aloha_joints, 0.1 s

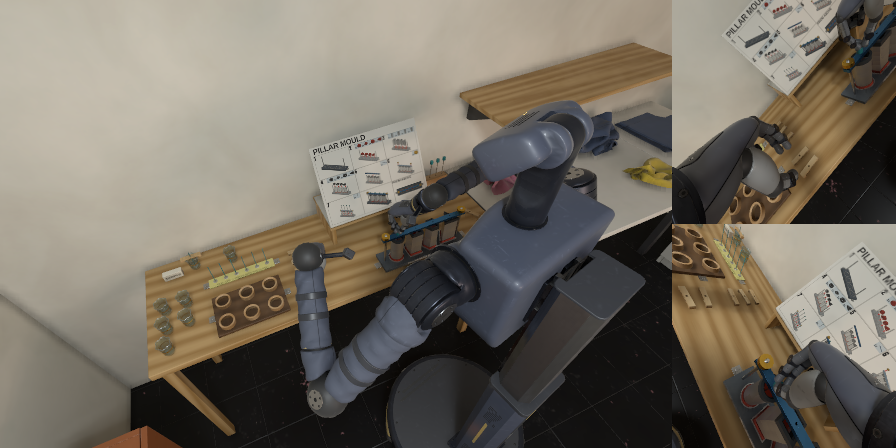R joints 66 36 -90 125 30 -78 75, 442 -49 169, 0 0 -100, 95 31 -1, 0, tips 16 41 124, 21 53 124, 4 52 123, -10 40 66, -22 39 60. L joints 4 42 3 130 54 -86 -1, 430 268 217, 0 0 -100, -87 50 0, 31, tips 16 -24 124, 24 -70 125, 7 -70 125, -10 -40 66, -22 -39 59. Torso joints 791. Base. Camera -176 536 1097, 60 -34 -72, -56 -83 -8
[0.071, 0.739, 0.048, 2.268, 0.939, -1.508, -0.014, 0.32, 0.016, -0.024, 0.124, 0.024, -0.070, 0.125, 0.007, -0.070, 0.125, -0.010, -0.040, 0.066, -0.022, -0.039, 0.059, 1.150, 0.636, -1.578, 2.182, 0.531, -1.360, 1.306, 0.00, 0.016, 0.041, 0.124, 0.021, 0.053, 0.124, 0.004, 0.052, 0.123, -0.010, 0.040, 0.066, -0.022, 0.039, 0.060, 0.791, 0.000, 0.000, 0.000]

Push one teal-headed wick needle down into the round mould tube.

[0.072, 0.739, 0.047, 2.267, 0.939, -1.508, -0.015, 0.32, 0.016, -0.024, 0.124, 0.024, -0.069, 0.125, 0.007, -0.070, 0.125, -0.010, -0.040, 0.065, -0.021, -0.039, 0.059, 1.140, 0.641, -1.583, 2.168, 0.518, -1.341, 1.302, 0.00, 0.016, 0.041, 0.124, 0.021, 0.052, 0.125, 0.004, 0.053, 0.123, -0.010, 0.041, 0.066, -0.022, 0.039, 0.060, 0.791, 0.000, 0.000, 0.000]
